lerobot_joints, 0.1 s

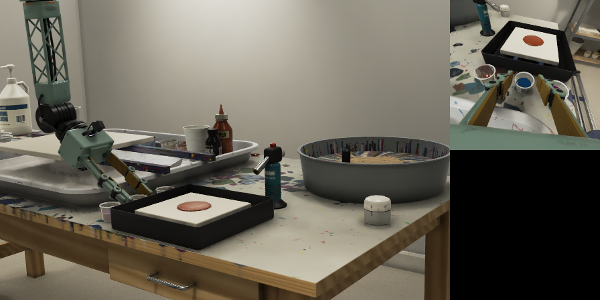R joints -10 64 112 97 -55 -5, 728 -160 828, 8 -81 -58, -100 -10 0, 66. Torso joints 224. Base. Camera -361 -1372 1236, 76 62 -18, 63 -78 -4
{"j1.pos": -9.6, "j2.pos": 64.4, "j3.pos": 111.9, "j4.pos": 96.6, "j5.pos": -54.7, "j6.pos": -4.6, "grip.pos": 38, "t1.pos": 223.7, "forward.pos": 0.0, "left.pos": 0.0, "turn_left.pos": 0.0}

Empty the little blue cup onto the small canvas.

{"j1.pos": -9.4, "j2.pos": 64.2, "j3.pos": 112.1, "j4.pos": 96.4, "j5.pos": -54.3, "j6.pos": -4.7, "grip.pos": 38, "t1.pos": 223.8, "forward.pos": 0.0, "left.pos": 0.0, "turn_left.pos": 0.0}
